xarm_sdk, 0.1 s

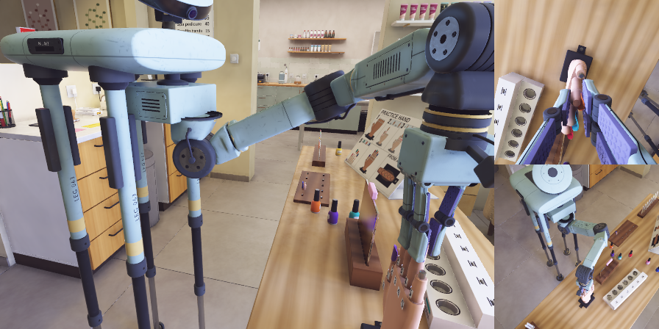R 731 -217 234, 0 1 -100, -89 -45 0, 15. Base. Camera 655 -613 451, -40 86 -33, 90 43 2
arm.set_servo_cartesian([730.9, -216.9, 234.3, -179.9, 0.3, -63.1])
arm.set_gripper_position(104)
base.move(0.0, 0.0, 0.0)

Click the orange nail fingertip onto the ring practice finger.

arm.set_servo_cartesian([730.8, -216.9, 235.2, -179.9, 0.3, -63.1])
arm.set_gripper_position(184)
